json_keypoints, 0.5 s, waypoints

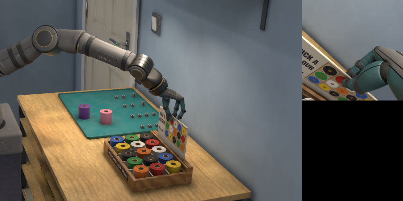R 639 -272 171, 8 -9 -99, 99 -11 9, 0, tips 12 31 104, 18 42 105, 4 45 104. Base. Camera -81 -1637 803, 39 85 -35, 92 -40 7
{"arm": {"points": [628.7, -261.5, 290.1, 628.5, -270.6, 170.0, 648.5, -272.9, 171.9], "thumb": [12.4, 30.6, 104.2], "index": [17.7, 41.8, 105.3], "middle": [3.5, 44.9, 104.5]}, "base": [0.0, 0.0, 0.000]}

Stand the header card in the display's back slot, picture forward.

{"arm": {"points": [628.5, -260.4, 283.5, 628.5, -269.4, 163.4, 648.3, -271.7, 165.2], "thumb": [13.0, 35.9, 102.5], "index": [17.8, 42.5, 105.2], "middle": [3.6, 43.6, 103.9]}, "base": [0.0, -0.1, 0.000]}
